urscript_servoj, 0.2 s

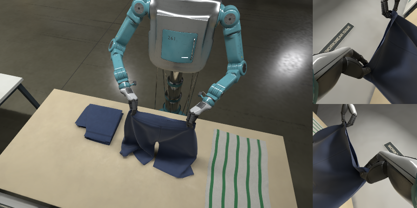R joints 13 35 -27 102 46 -26 -30, 515 -170 1150, 60 14 -79, 52 68 51, 0, tips 16 45 121, 16 58 125, 4 57 124. L joints 13 28 -26 103 30 -32 -15, 520 150 1150, 56 -12 -82, -63 59 -51, 0, tips 19 -44 122, 23 -57 126, 4 -49 123. Torso joints 591. Base. Camera 1018 78 1951, -59 -13 -80, -23 97 1
servoj([0.2207, 0.6035, -0.4683, 1.7883, 0.7978, -0.4501, -0.5313]) # right
rq_move(255) # right
set_thumb([0.016, 0.045, 0.121]) # right
set_index([0.016, 0.058, 0.125]) # right
set_middle([0.004, 0.057, 0.124]) # right
servoj([0.2216, 0.4884, -0.4495, 1.8046, 0.5259, -0.5521, -0.2568]) # left
rq_move(255) # left
set_thumb([0.019, -0.044, 0.122]) # left
set_index([0.023, -0.057, 0.126]) # left
set_middle([0.004, -0.049, 0.123]) # left
set_torso([0.591])
set_base([0.000, 0.000, 0.0000])

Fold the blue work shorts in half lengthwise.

servoj([0.1007, 0.6147, -0.4670, 1.8133, 0.7602, -0.3579, -0.5486]) # right
set_thumb([0.018, 0.066, 0.110]) # right
set_index([0.019, 0.038, 0.116]) # right
set_middle([0.005, 0.049, 0.120]) # right
servoj([0.0875, 0.4723, -0.4248, 1.8353, 0.4442, -0.4728, -0.2531]) # left
set_thumb([0.019, -0.068, 0.110]) # left
set_index([0.020, -0.034, 0.115]) # left
set_middle([0.005, -0.044, 0.120]) # left
set_base([0.000, 0.000, -0.0001])
